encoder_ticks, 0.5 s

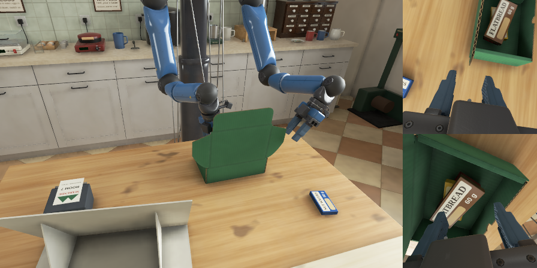R joints -16 11 98 13 -108 77, 472 -51 119, -5 21 -98, -84 -54 -8, 74. L joints 15 25 82 37 -111 -92, 566 220 174, 1 -57 -82, -100 -3 0, 43. Torso joints 731. Base. Camera 1283 -341 683, -82 23 -52, 26 97 2
1863,2176,3165,2197,818,2929,74,2223,2331,2978,2467,780,1007,43,731,0,0,2048

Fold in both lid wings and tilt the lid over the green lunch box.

1965,2175,3187,2241,796,2455,42,2222,2331,2978,2466,780,1007,43,731,0,0,2048
